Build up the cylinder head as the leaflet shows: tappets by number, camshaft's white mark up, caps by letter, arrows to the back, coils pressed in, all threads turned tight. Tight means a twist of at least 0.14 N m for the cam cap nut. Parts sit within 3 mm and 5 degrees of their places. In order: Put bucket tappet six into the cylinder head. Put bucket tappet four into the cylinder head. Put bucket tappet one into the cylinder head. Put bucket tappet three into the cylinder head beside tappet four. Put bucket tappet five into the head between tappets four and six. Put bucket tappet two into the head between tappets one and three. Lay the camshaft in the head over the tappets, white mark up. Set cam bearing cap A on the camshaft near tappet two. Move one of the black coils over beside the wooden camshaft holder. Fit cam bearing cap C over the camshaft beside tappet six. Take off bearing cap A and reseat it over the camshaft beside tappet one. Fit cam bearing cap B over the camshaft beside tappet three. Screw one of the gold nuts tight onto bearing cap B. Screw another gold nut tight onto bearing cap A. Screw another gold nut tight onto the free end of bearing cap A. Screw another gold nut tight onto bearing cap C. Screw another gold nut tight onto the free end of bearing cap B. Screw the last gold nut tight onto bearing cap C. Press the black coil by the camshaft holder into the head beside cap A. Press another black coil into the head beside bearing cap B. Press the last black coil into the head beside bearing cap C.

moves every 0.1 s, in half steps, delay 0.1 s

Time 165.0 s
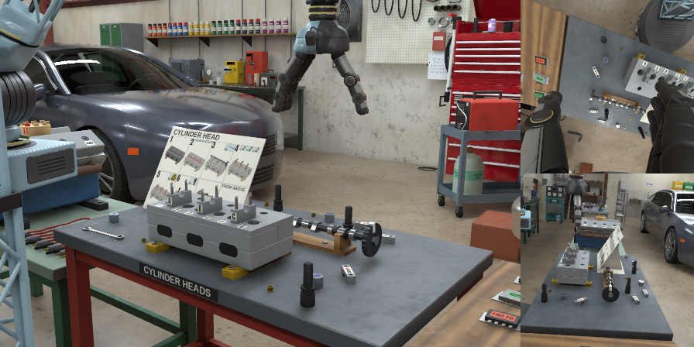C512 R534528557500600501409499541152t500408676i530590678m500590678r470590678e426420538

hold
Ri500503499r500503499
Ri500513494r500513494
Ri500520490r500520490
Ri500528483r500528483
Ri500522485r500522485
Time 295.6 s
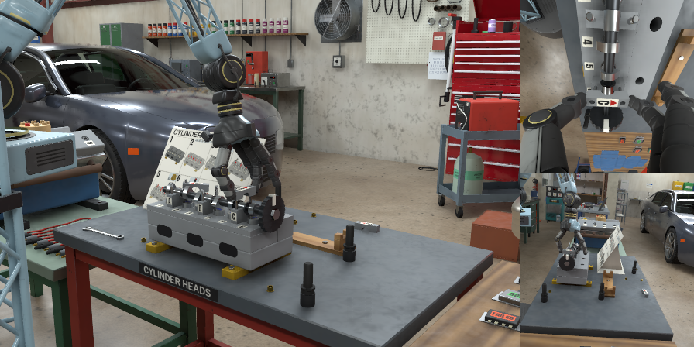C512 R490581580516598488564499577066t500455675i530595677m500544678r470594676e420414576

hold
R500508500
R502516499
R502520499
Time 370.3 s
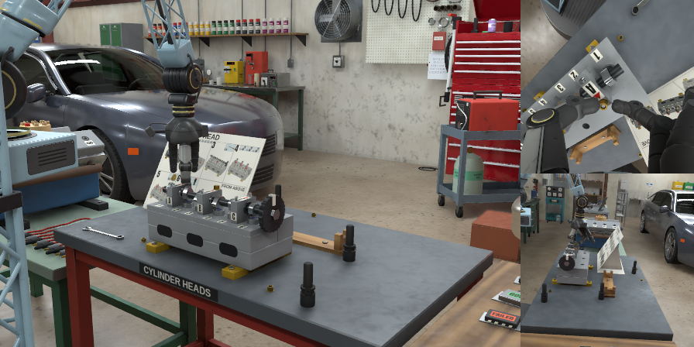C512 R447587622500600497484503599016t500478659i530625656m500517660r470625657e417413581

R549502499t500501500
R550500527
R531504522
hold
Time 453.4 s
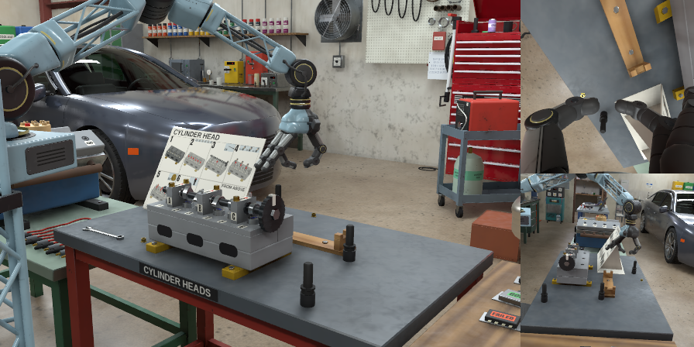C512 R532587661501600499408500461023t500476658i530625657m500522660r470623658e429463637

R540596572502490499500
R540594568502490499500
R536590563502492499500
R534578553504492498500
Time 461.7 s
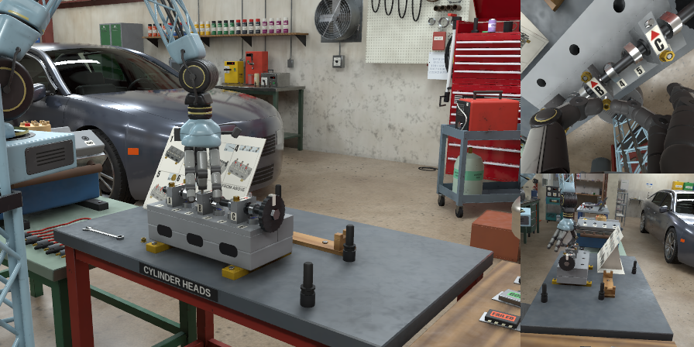C512 R464585593500600500515500401009t500482658i530606670m500514660r470614666e407414598

R498508501
R500508500
R499506498
hold
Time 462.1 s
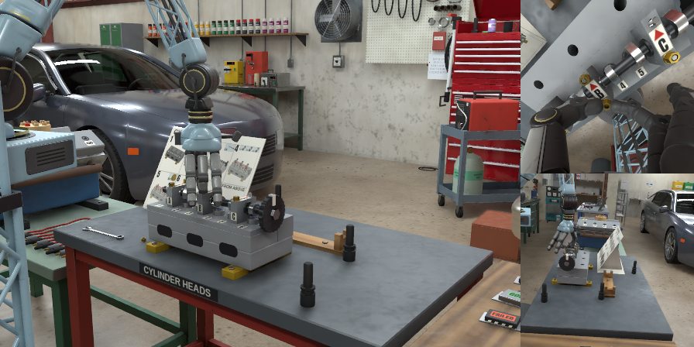C512 R465587593500600500515500401009t500482657i530606670m500514660r470614666e409415599

hold
R524498495504500500500m500497499
R539494495507500501500t500501500m500499500
R512494513505500502500t500500499m500501500
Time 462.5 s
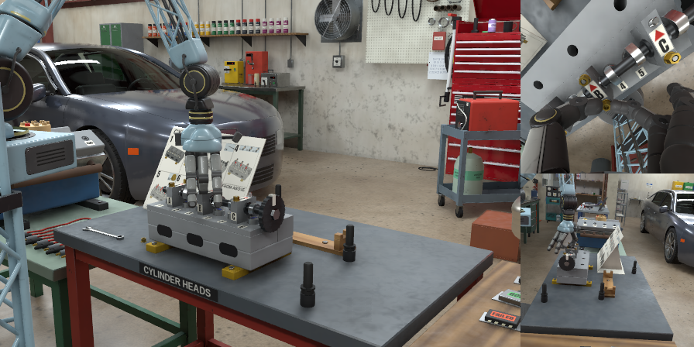C512 R466587593500600501515501401009t500481658i530606670m500513660r470614666e410416598

R464498529t500499500i500501499m500503501r500501499
R444498510t500498500i500510494m500505500r500506496
R450500477m500499499r500507495
R493500462i500509494m500495497
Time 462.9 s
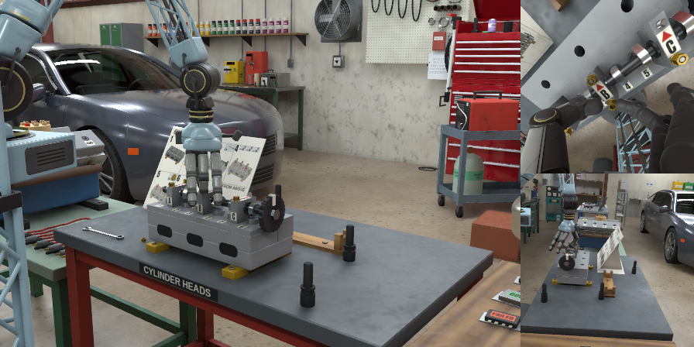C512 R463586595499600503515503401018t500481657i530608669m500522662r470615665e409414596

R537500468i500507495r500504496
R555502502i500507494m500499500r500504496
R558500531t500502501r500504497
R537502543t500504500
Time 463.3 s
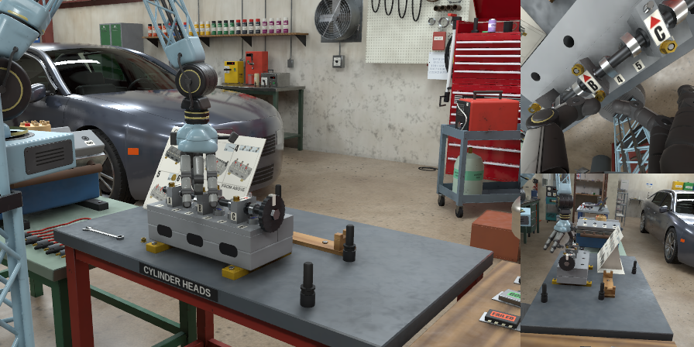C512 R462586590498600503516504401017t500477657i530618662m500517660r470620661e411414594

R472504533i500502499
R444496499t500501500i500502499
R449500469i500501499r500500499
R495502461m500493497
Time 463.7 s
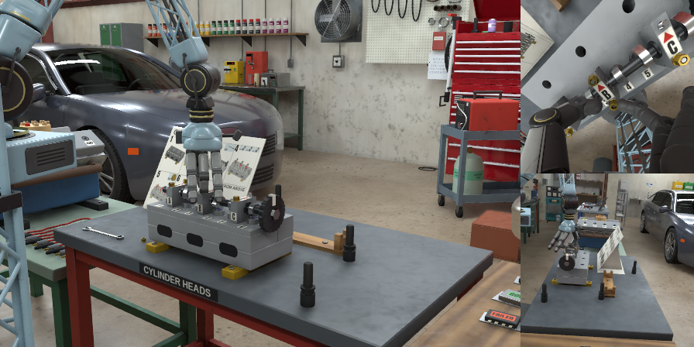C512 R463586595499600503515503401020t500480658i530624658m500523663r470624658e409414597

R535500469i500501499m500498499r500501499
R550500501
R560500530
R527502539t500505498
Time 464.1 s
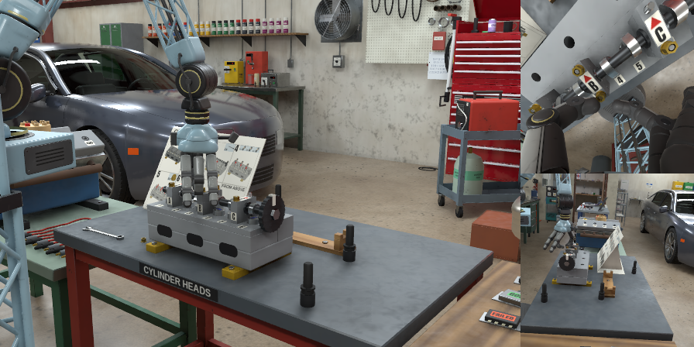C512 R464586591499600503516504401018t500476660i530624657m500517660r470625657e411414594

R467502531
R442496500
R451500470
R495502461m500493497
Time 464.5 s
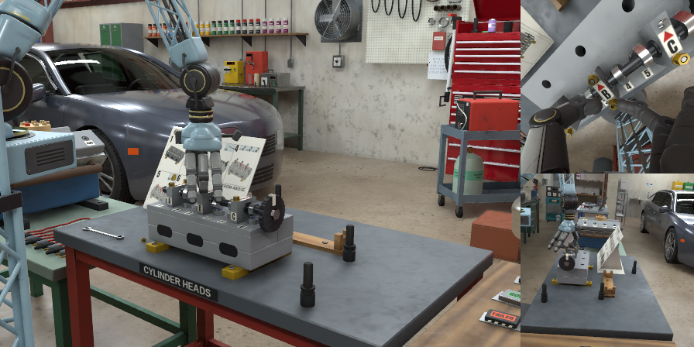C512 R463586595499600503515503401019t500480658i530624657m500523662r470624657e409414597

R535500469m500498499
R552500501
R560500530t500502500m500501500
R534502540t500504499
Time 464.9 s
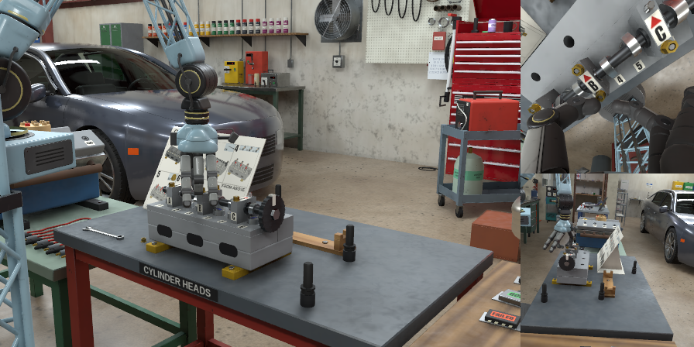C512 R463586591498600503516504401017t500477659i530624657m500517660r470624657e411414594

R470504532
R442496502
R449498469m500495499
R495500461m500492498
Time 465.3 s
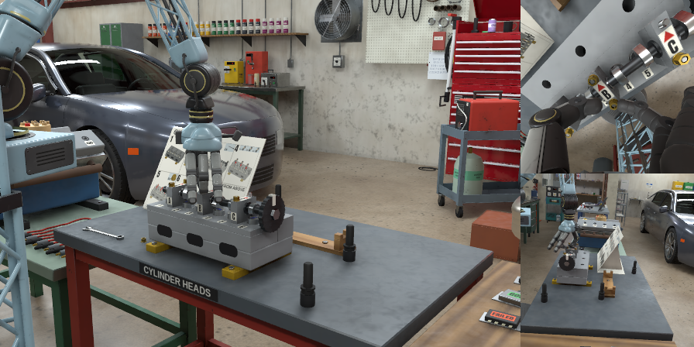C512 R463586595499600503515503401020t500480658i530624657m500524662r470624657e409414597

R537500468m500497499
R552502501m500499500
R558500531m500501500
R532502541
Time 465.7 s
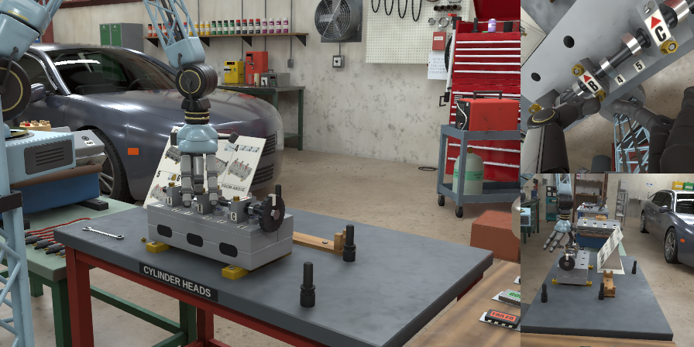C512 R463586591498600503516504401017t500476659i530624657m500517660r470624657e411414594

R470504532
R444496499
R450500468m500495498
R495502461m500492497
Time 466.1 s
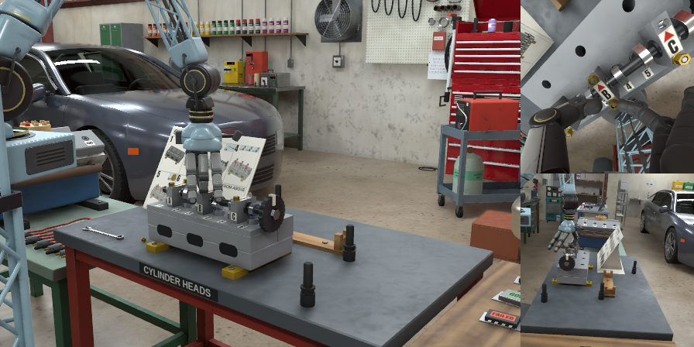C512 R463586595499600503515503401020t500480658i530624657m500524662r470624657e409414597

R535500469m500498499
R550500501
R560500530
R529502540t500505498
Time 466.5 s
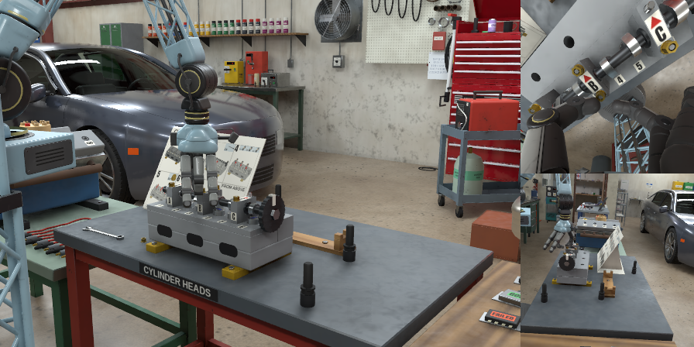C512 R463586591499600504516504401018t500476659i530624657m500517660r470624657e411414594

R470502532
R449496501t500501500
R452500472501500502500
R476500477m500493498
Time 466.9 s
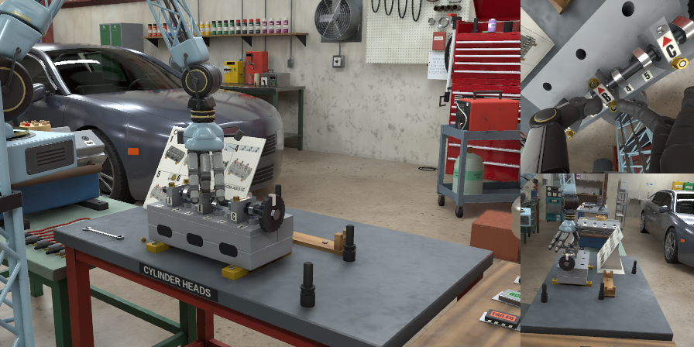C512 R466586596500600503515503401021t500480658i530624657m500524662r470624657e409415597

R494500491
Rm500499500
hold
R501500497
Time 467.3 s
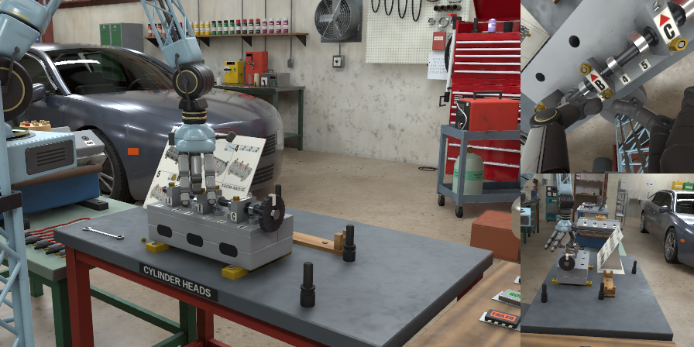C512 R461586592499600503515504401013t500481658i530624657m500517660r470624657e409413595

hold
R503500497
R516500485
R533500474
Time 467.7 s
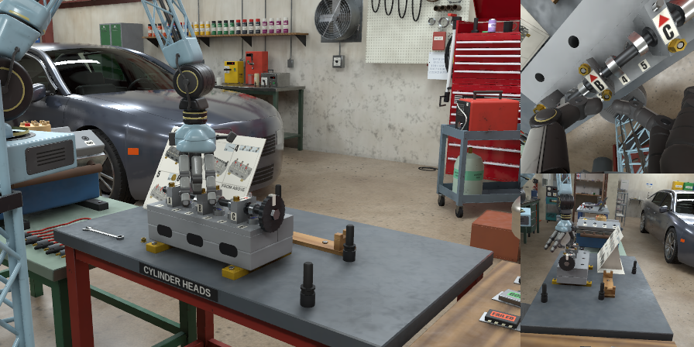C512 R461586592499600503515503401013t500481658i530624657m500517660r470624657e409414595

R544500497t500500499
R549500525t500505497
R511504537t500508496
R463500532t500504499
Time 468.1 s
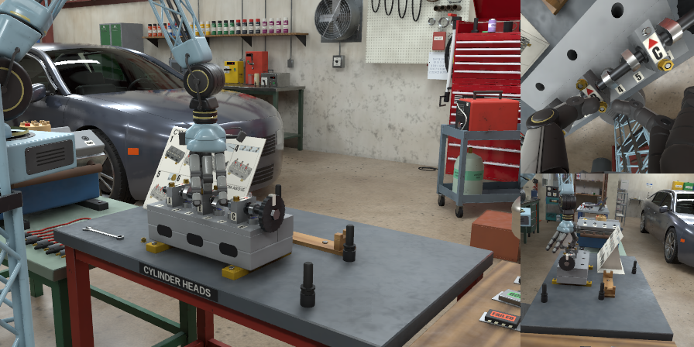C512 R468586592499600503515504401016t500478659i530624657m500517660r470624657e412416596

R444496501t500501500
R451500470
R495502461m500493497
R537500468m500498499
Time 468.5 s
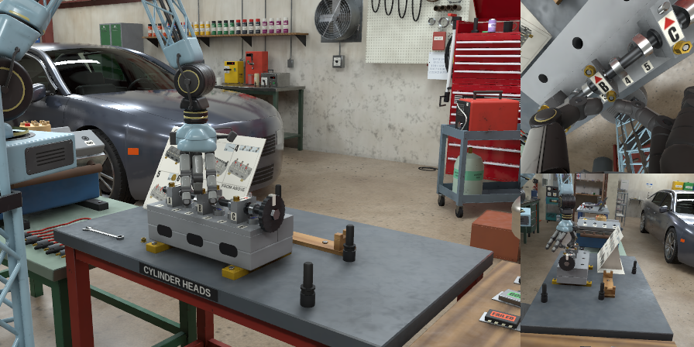C512 R460586593499600503515503401015t500481658i530624657m500519661r470624657e408413595

R552500501500500500500
R559500528
R535502540t500504499
R470504534m500501500
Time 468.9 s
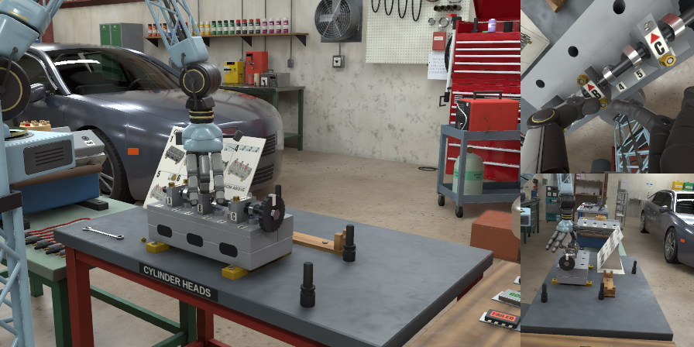C512 R466586592500600504516504401016t500477659i530624657m500517660r470624657e412415596

R442496502
R443500467
R491500461m500492497
R535500469m500497500
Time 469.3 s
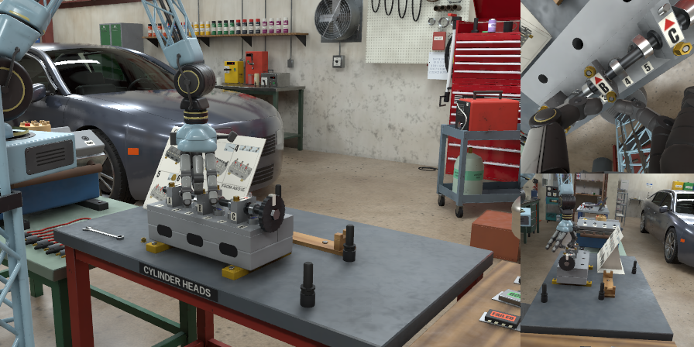C512 R460586593500600503515503401016t500480658i530624657m500520660r470624657e409413595

R553502502m500499500
R559500528
R536502541
R470504534
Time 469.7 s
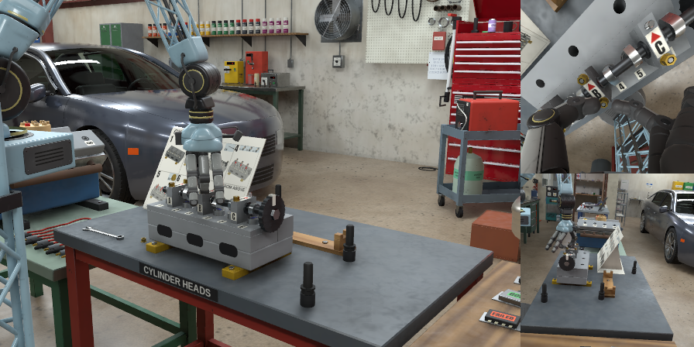C512 R465586592500600504516504401016t500477659i530624657m500517660r470624657e411415596

R442496500
R443500465
R466504453m500494497
R527498470
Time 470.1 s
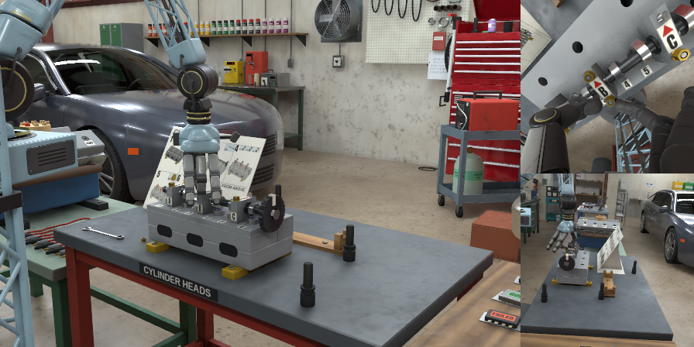C512 R461587593499600503516503401016t500480658i530624657m500519661r470624657e409414595

R548502502m500499500
R546500529
R532502541
R483506533
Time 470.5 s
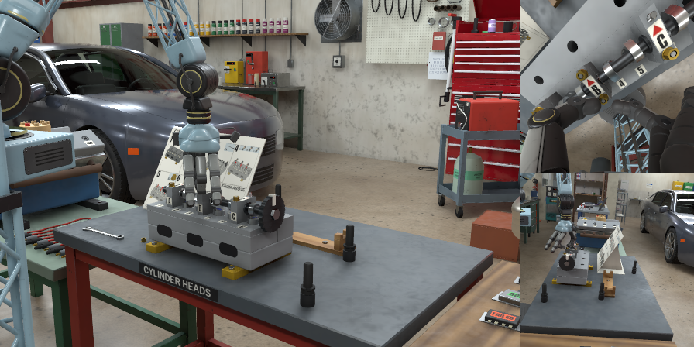C512 R466586593500600504516504401015t500479658i530624657m500517660r470624657e411415595

R455498501
R444500469
R471502456m500493497
R530498468
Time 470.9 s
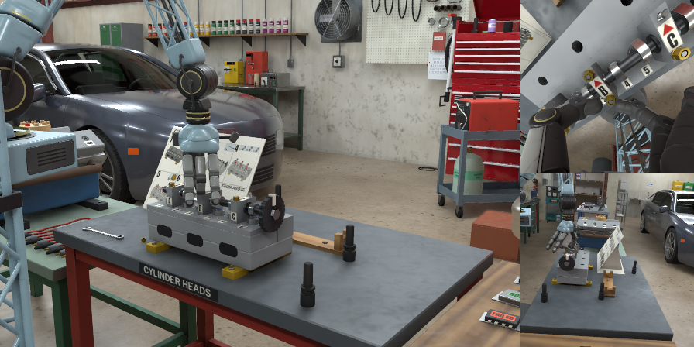C512 R461587593500600503516503401016t500480658i530624657m500519661r470624657e409414595

R548502500m500499500
R545500527m500501500
R525500540t500505498m500501500
R479504534
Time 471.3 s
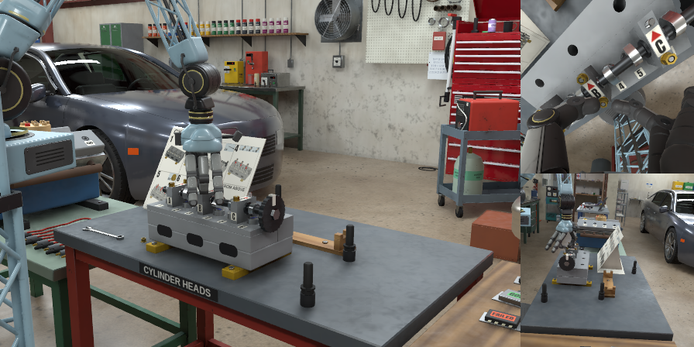C512 R466586592500600504516504401015t500478659i530624657m500517660r470624657e411415596

R460498503t500501499
R455502473m500495498
R465502473m500492497
Rm500497499
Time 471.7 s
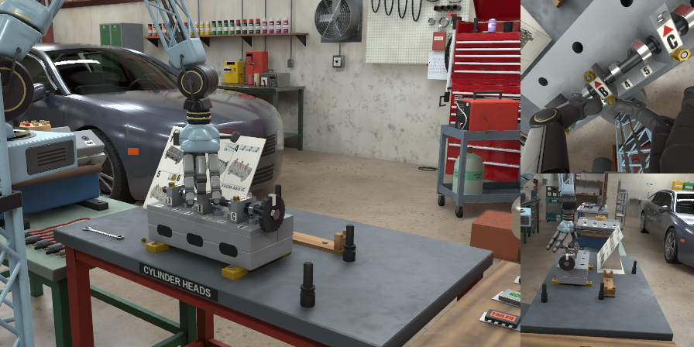C512 R463587594499600503516503401017t500481658i530624657m500521661r470624657e409414596

Rm500499500
hold
Rm500501500
hold
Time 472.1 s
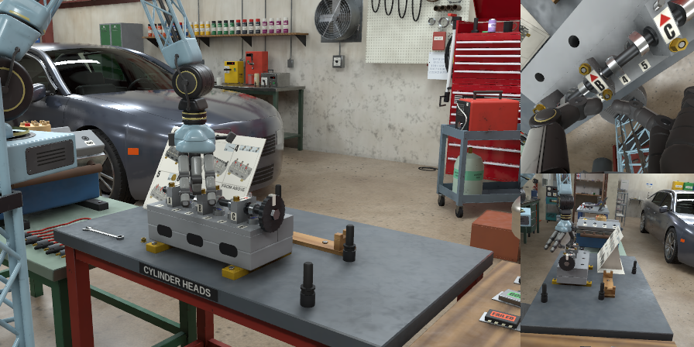C512 R461587592500600503515503401013t500481657i530624657m500517660r470624657e409414595

R502500499
hold
hold
R501500497
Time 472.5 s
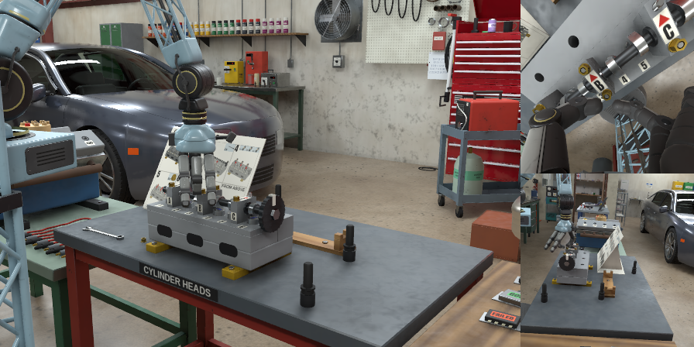C512 R461587592500600503515503401014t500481657i530624657m500518660r470624657e409414595

hold
R500500500
hold
hold
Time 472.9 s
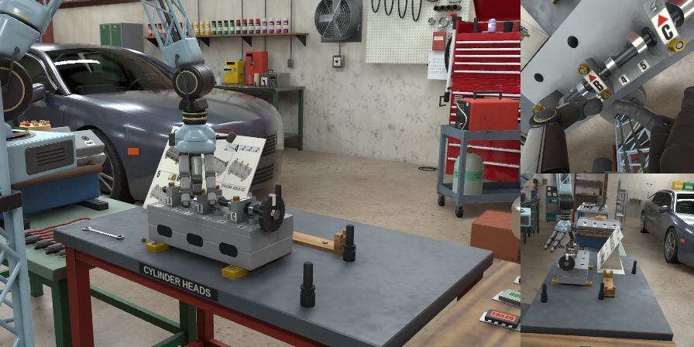C512 R461587592500600503515503401014t500481657i530624657m500518660r470624657e409414595

R516500485
R531498476
R543498500e520510501
R554500528t500504499
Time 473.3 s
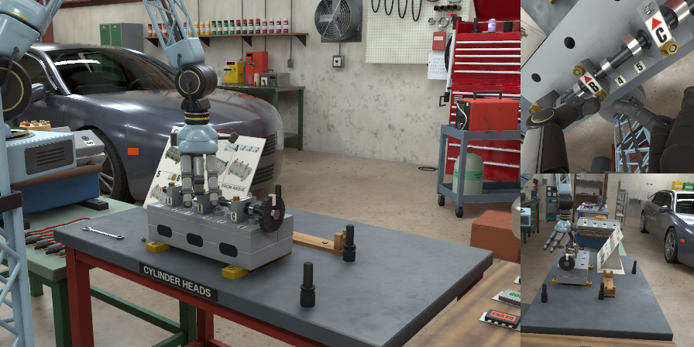C512 R462586590498600504516504401019t500476659i530624657m500518660r470624657e410414594

R525502541t500506498
R467504535t500503499
R442498500t500501500
R443502467t500499500
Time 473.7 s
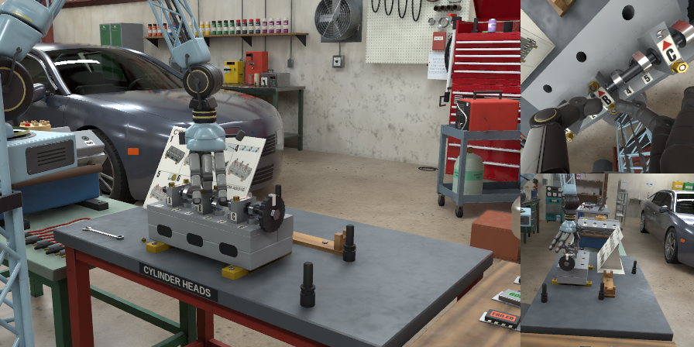C512 R466586597501600503516503401021t500481657i530624657m500525663r470624657e410415597

R486500460m500492497
R532498468m500497499
R547502498m500499500
R544500528t500503500
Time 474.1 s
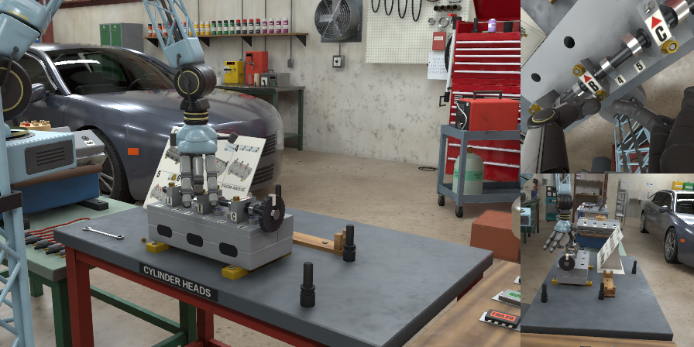C512 R462586590498600504516504401018t500476659i530624657m500517660r470624657e411414593

R520502539t500505499
R477502533
R453498502t500501500
R445502471m500494498
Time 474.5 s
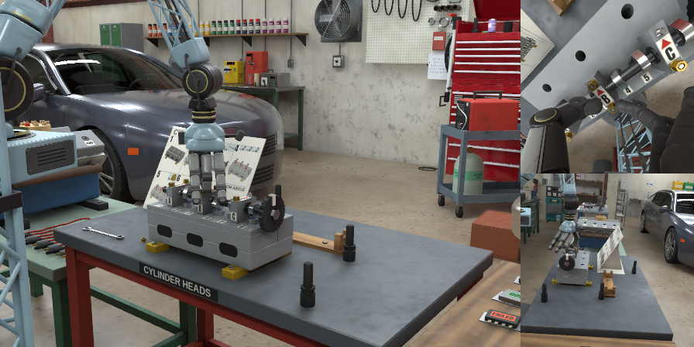C512 R466586596501600503516503401020t500481658i530624657m500524663r470624657e410415597

R472502457m500492497
R530498468m500497499
R549502499m500499500
R544500528m500501500
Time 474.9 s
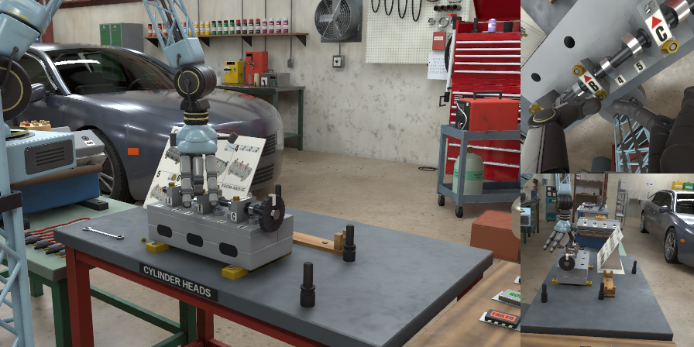C512 R462587590498600504516504401017t500477659i530624657m500517660r470624657e411414593

R518502538
R477502533
R455498501
R445502471m500494498
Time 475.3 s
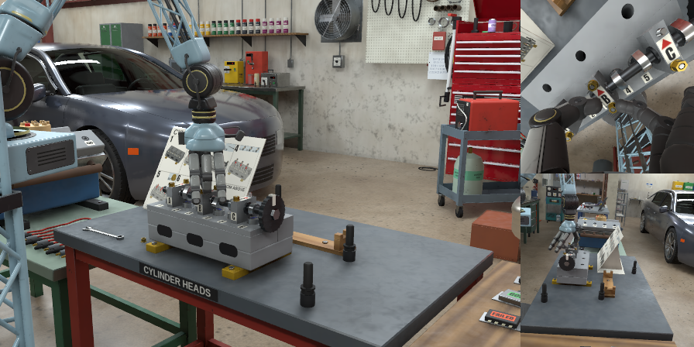C512 R467586596500600503515503401020t500480658i530624657m500523662r470624657e410415597

R475502459m500491497
R530498468m500497500
R549502499
R544500528m500501500
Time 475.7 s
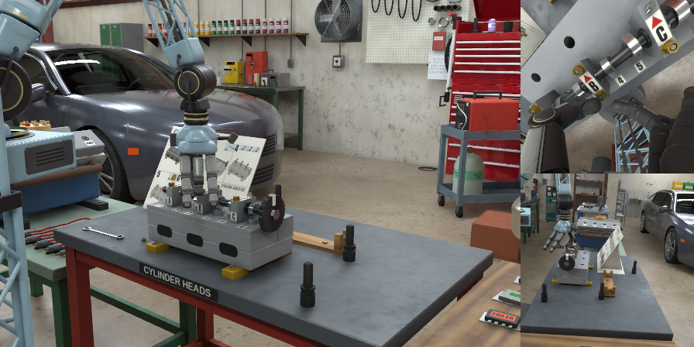C512 R462587590498600504516504401017t500477659i530624657m500517660r470624657e411414593

R518502538
R477502533
R462498502
R453502474m500494498
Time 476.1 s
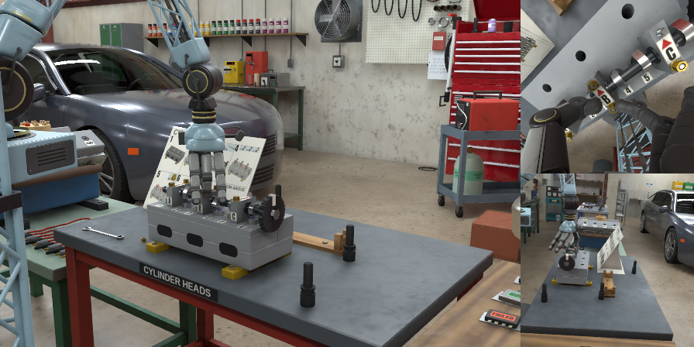C512 R466586596501600503516503401021t500480658i530624657m500524662r470624657e410415597

R456502472m500492497
Rm500496499
R504502500m500499500
hold
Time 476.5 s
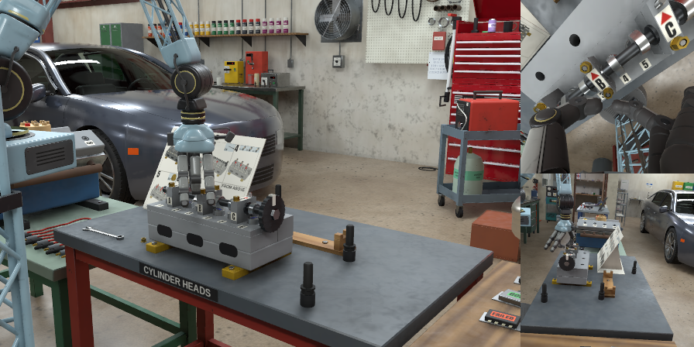C512 R460587593500600504515504401013t500480658i530624657m500516660r470624657e409413594

hold
R499498498
R502500499m500501500
R513500499507504501500
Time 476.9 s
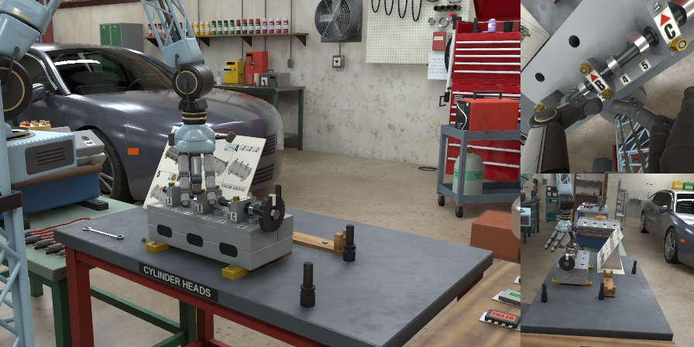C512 R461587592500600503515503401013t500481658i530624657m500517660r470624657e409413594

R525500498512506502500
R523500497510506503500
R509502501504502500500
hold
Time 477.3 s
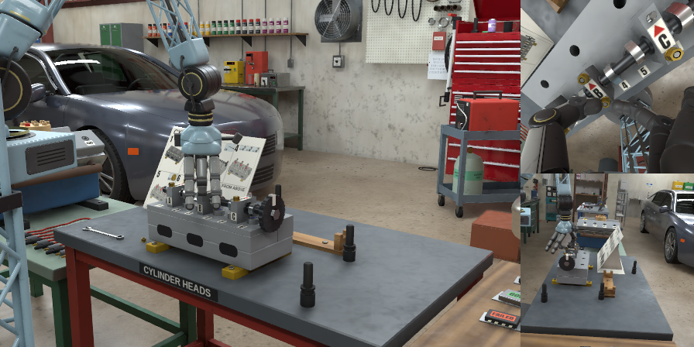C512 R464587592498600509511509401014t500480658i530624657m500517660r470624657e413414590

hold
hold
R501500502m500497500
R502502504500502500500m500495500
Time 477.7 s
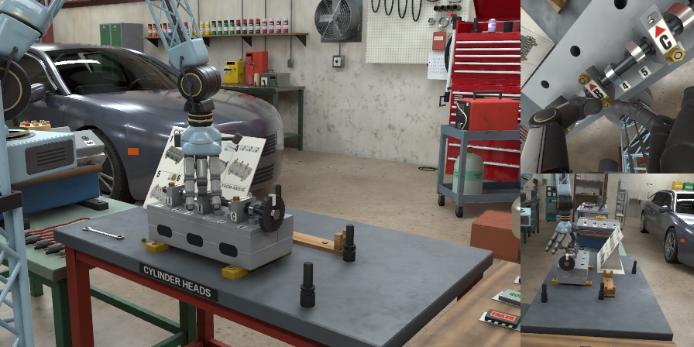C512 R464587593499600509512509401014t500480658i530624657m500517660r470624657e413414590

R501504502500510500500
R500504500500520500500m500495501
R498504501500526500500
R497502503500528500500t500505497i500499501m500494497r500499501
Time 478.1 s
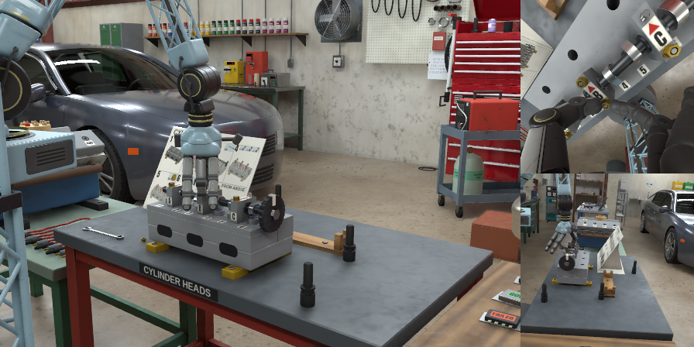C512 R465587593500600509502509400010t500480658i530624657m500513660r470624657e413414591

R497504503501518502500t500515492i500494505m500481488r500495505
Rt500523485i500493506m500469476r500493506
Rt500524484i500492506m500465472r500493506
Ri500492506m500464471r500491507
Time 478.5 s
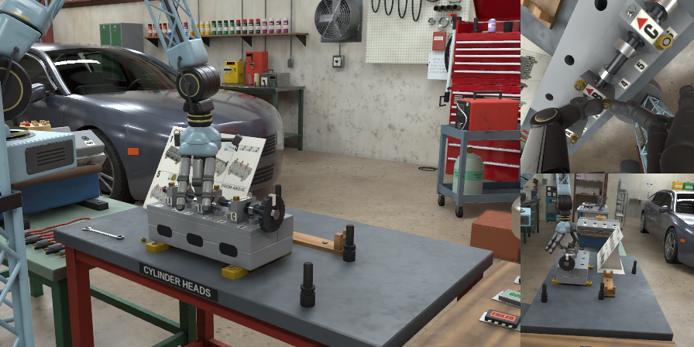C512 R465587593501600509491509401007t500483657i530619662m500513659r470618663e413414592

R498504501500504500500t500523485i500492506r500493505
R498504501502514499500i500492505r500494504
R496504502502524499500i500492505
R496504502501530502500i500492505m500463470
